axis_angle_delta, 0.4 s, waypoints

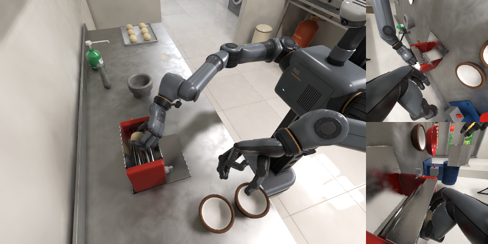R 843 28 165, 80 -5 -60, 5 100 -1, 44, tips 17 16 123, 26 76 125, 6 77 125, -15 70 121. L 632 291 254, 66 51 -55, -45 85 25, 50, tips 17 -13 124, 27 -80 125, 6 -80 124, -13 -40 67. Camera 822 410 689, -22 -60 -77, -95 31 2

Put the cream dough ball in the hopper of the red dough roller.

right position: 0.0 0.0 0.0; rotation: -0.48 -0.87 0.03 0.1; gripper: 4.9; thumb: 0.0 -0.2 0.0; index: 0.0 0.3 0.0; middle: 0.0 0.3 0.0; ring: 0.0 0.3 0.0
left position: 0.0 0.0 0.0; rotation: 0.98 0.18 0.09 0.1; gripper: 5.0; thumb: 0.0 0.0 0.0; index: 0.0 0.0 0.0; middle: 0.0 -0.1 0.0; ring: 0.0 0.0 -0.1
